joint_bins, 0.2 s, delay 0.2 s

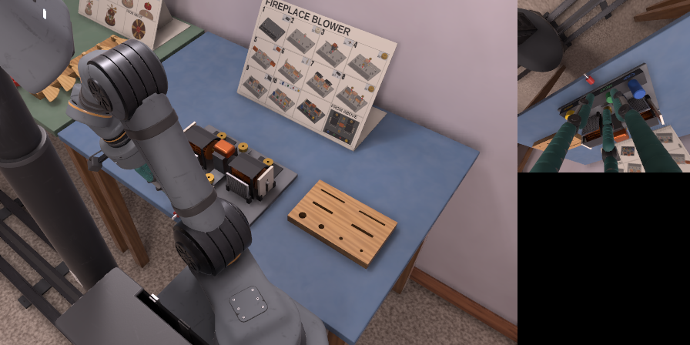R joints -67 -17 21 118 -40 55 76, 242 433 106, 31 -9 -95, -18 97 -15, 39. Torso joints 686. Base. Camera -145 -198 940, 49 43 -76, 63 -78 -3

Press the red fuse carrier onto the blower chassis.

139 134 129 138 167 110 133 78 128 128 128 128
